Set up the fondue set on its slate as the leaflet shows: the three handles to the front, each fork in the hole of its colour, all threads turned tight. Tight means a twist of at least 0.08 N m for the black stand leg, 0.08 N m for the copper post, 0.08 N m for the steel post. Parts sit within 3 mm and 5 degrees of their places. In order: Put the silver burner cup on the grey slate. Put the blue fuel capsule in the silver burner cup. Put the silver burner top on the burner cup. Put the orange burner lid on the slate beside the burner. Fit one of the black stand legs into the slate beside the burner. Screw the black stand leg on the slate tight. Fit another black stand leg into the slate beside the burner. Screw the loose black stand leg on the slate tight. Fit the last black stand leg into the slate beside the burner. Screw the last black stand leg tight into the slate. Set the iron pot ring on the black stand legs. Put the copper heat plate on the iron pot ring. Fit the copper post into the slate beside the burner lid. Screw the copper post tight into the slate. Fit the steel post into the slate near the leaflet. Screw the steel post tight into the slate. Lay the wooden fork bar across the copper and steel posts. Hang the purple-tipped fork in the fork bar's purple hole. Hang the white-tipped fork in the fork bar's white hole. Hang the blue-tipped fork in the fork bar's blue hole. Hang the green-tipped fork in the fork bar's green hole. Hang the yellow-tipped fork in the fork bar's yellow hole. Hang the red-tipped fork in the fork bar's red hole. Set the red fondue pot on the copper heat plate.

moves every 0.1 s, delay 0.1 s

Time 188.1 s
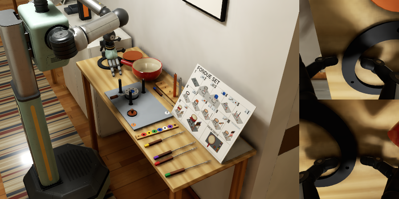C536 R434780727500600500541500409040t500471629i523602629m500528630r477602629e456670667 L426780764500600500542500409040t500530629i523399631m500472631r477397629e369668786

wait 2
Rt500504500m500497500 Lt500496500i500498498m500504500
Rt500505500m500495500 Lt500494500m500505500
Rt500505500 Lm500505500
Rm500495500 Lt500496500m500505500
Rt500503500m500495500 Lm500505500
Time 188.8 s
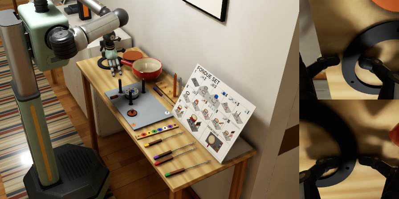C536 R434781727500600500541500409034t500474629i523602629m500525630r477602629e456670667 L426780764500600500542500409033t500527629i523400631m500476631r477397629e369668786

Lt500498500m500505500
Rt500503500m500495500 Lt500497500m500505500
Rt500503500m500500501 Lt500496500m500502500
Rt500503500m500501500 Lt500496500m500500499
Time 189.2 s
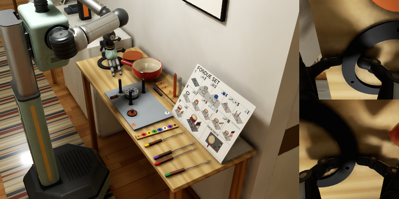C536 R434781727500600500541500409025t500477629i523602629m500520630r477602629e456670667 L426780764500600500542500409025t500523629i523400631m500481631r477397629e369668786

Rt500499500m500499500 Lt500499500m500499500
Rt500503498i500498502m500491496r500498502 Lt500497497i500499499m500509496r500502502
Rt500507496i500495504m500485493r500495504 Lt500493495i500502501m500517492r500506505
Rt500506496i500494505m500488494r500494505 Lt500489493i500505504m500521488
Rt500507497i500494505m500488495r500494505 Li500506505r500506505
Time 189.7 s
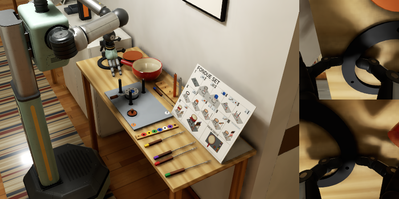C536 R434781727500600500541500409023t500478629i523602630m500519630r477602630e456670667 L426780764500600500542500409022t500521629i523401632m500482630r477398629e369668786

Rt500508496i500494505m500487494r500494505 Lt500487494i500505503m500520489r500506505
Rt500510495i500494505m500485492r500494505 Li500503502r500506505
R499501499501500500500t500511494i500494505m500483491r500494505 L500500499501500501500i500502502r500507505
Rt500512493i500494505m500481490r500494505 Lt500488493i500506503
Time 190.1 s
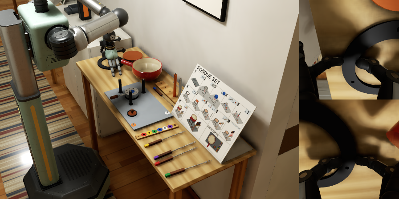C536 R435780727500600500541500409022t500478629i523598633m500518630r477598633e456670667 L426780764500600500542500409021t500521629i523409639m500483630r477405635e368668786

Rt500513493m500481489 Li500504503
R499496499t500514492i500494505m500480488r500494505 L500495499i500501501r500504502
R498486499i500492506r500492506 L500485499
R498473499 L501471499r500504503
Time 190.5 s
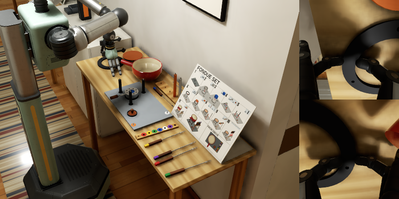C536 R435780727501600500541499409021t500478630i523595635m500517631r477596635e456669668 L426779764499600500542501409020t500521629i523415642m500483631r477412640e369667786

R499461498 L501459498r500505503
R500455495 L502454495r500504502
R501453491 L504453491r500499499
R505460482 L508459482r500499499
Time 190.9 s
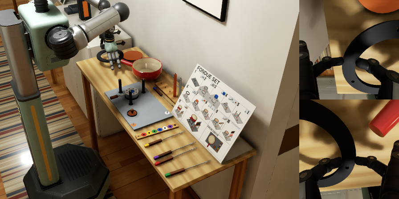C536 R435765727500600501541501409021t500478630i523589640m500518631r477589640e458660664 L426764764499600500542501409020t500521629i523413641m500483631r477417644e365660786

R509469471 L513467471r500501500
R513477462 L516476461500500500500e523483487
R515485457 L518484456r500503502e529487484
R516491454 L519489454r500504502e532490482
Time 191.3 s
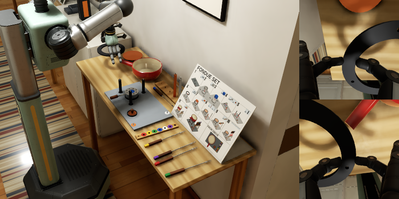C536 R438752718500600501540501409021t500478630i523589640m500518631r477589640e465650652 L429751756499600501541501409021t500521629i523413641m500483631r477417643e370652783

R515495454 L518494453e533493481
R515497455 L518496453r500501500e534495479
R515498455 L518497454499499499500r500501500e533496477
R516499454 L519498452e534498474
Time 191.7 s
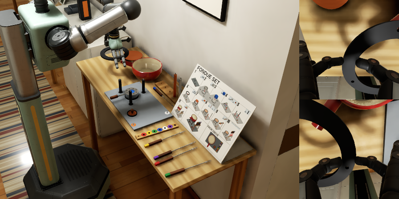C536 R447748697500600501540501408021t500479630i523589640m500518631r477589640e474647635 L438747735499600501541501409021t500521629i523413641m500483631r477421645e384650775

R515500454 L519498452
R515499454e507494455 L519498453
R516499454 L519498453
R515499454 L518498453
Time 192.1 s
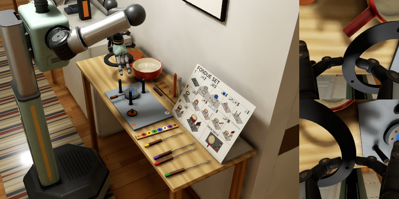C536 R454748678500600501540501408021t500479630i523589640m500518631r477589640e479645615 L446747715499600500541501409021t500521629i523413641m500483631r477422645e398649764

R515499455 L517498453e527493461
R515499455499500500500 L518498453e524488457
R515499455 L518498454e522493458
R515500455 L518498454
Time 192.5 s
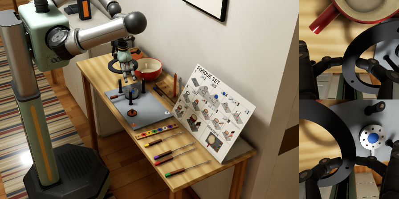C536 R462747658500600501540501408021t500479630i523589640m500518631r477589640e480646593 L454746696499600500541501409021t500521629i523413641m500483631r477422645e410647747

R515500456 L518498455
R515501455 L517499454
R515501456e483510452 L517500455
R512503462 L515502461
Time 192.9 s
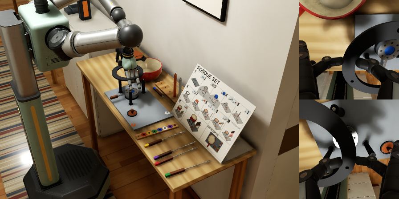C536 R469747639500600501539501408021t500479630i523589640m500518631r477589640e476651570 L462746677499600501541501409021t500521629i523413641m500483631r477422645e418648730

R508506471 L511506470
R504507482 L506506482
L503503493
R498501500 L501500499
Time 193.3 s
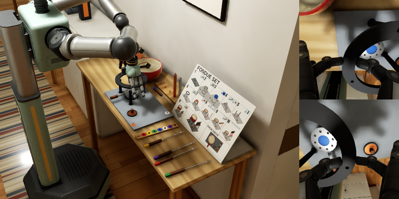C536 R474749626500600501539501408021t500479630i523589640m500518631r477589640e470656556 L467748664499600501541501409021t500521629i523413641m500483631r477422645e423651717

hold
hold
R497505502500497499500 L498504501500498499500
R496510505500496499500 L495509503500497499500
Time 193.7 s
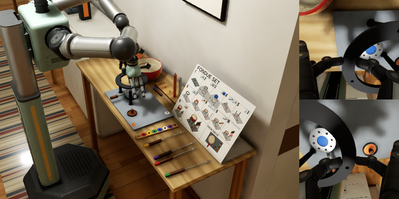C536 R474750626500600501539501408021t500479630i523589640m500518631r477589640e470656556 L467749664499600500541501409021t500521629i523413641m500483631r477422645e423651717

R496508505 L496507503
hold
L500499500
hold
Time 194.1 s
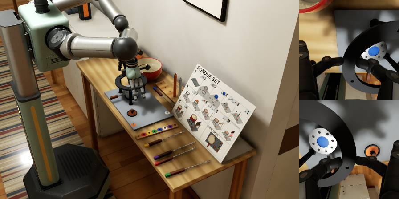C536 R474752627501600501542501409021t500479630i523589640m500518631r477589640e472657558 L465752665499600500543501410021t500521629i523413641m500483631r477422645e423653719

hold
R498502500499499500500 L500501500499499499500
R498504501 L500504500
R498506501 L500505500
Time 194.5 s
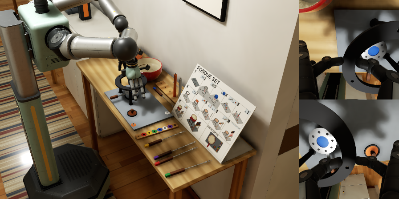C536 R474753627501600501542501409021t500479630i523589640m500518631r477589640e472657558 L465752664500600500543500410021t500521629i523413641m500483631r477422645e423653719

R498506500 L500505499
R498506500t500514491m500479489r500500499 L500505499
R498505500 L500505500
R498504501 L500503500
